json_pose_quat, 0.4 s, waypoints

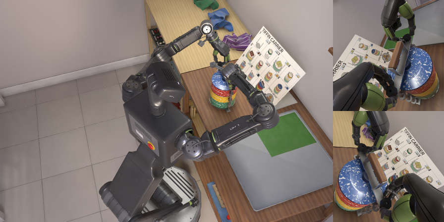R 496 -48 1043, -1 -1 -100, 98 20 -1, 23, tips 16 27 124, 24 66 125, 6 66 125, -10 40 65, -21 39 59. L 573 112 1042, 0 0 -100, -31 95 0, 20, tips 15 -29 124, 24 -65 125, 6 -63 124, -10 -42 57, -22 -42 52. Base. Camera -470 -662 2286, 38 47 -80, 74 -67 -4
{"right": {"position": [0.496, -0.048, 1.043], "rotation": [0.002, -0.632, -0.775, 0.006], "gripper": 0.023, "thumb": [0.016, 0.027, 0.124], "index": [0.024, 0.066, 0.125], "middle": [0.006, 0.066, 0.125], "ring": [-0.010, 0.040, 0.065], "little": [-0.021, 0.039, 0.059]}, "left": {"position": [0.573, 0.112, 1.042], "rotation": [0.001, -0.155, 0.988, 0.001], "gripper": 0.020, "thumb": [0.015, -0.029, 0.124], "index": [0.024, -0.065, 0.125], "middle": [0.006, -0.063, 0.124], "ring": [-0.010, -0.042, 0.057], "little": [-0.022, -0.042, 0.052]}, "base": [0.000, 0.000, 0.000]}

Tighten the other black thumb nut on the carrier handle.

{"right": {"position": [0.497, -0.049, 1.043], "rotation": [0.002, -0.806, -0.591, 0.005], "gripper": 0.004, "thumb": [0.017, 0.048, 0.117], "index": [0.022, 0.055, 0.122], "middle": [0.005, 0.056, 0.121], "ring": [-0.009, 0.040, 0.059], "little": [-0.020, 0.040, 0.055]}, "left": {"gripper": 0.005, "thumb": [0.016, -0.040, 0.121], "index": [0.023, -0.060, 0.124], "middle": [0.006, -0.058, 0.122], "ring": [-0.010, -0.043, 0.056], "little": [-0.022, -0.042, 0.051]}}
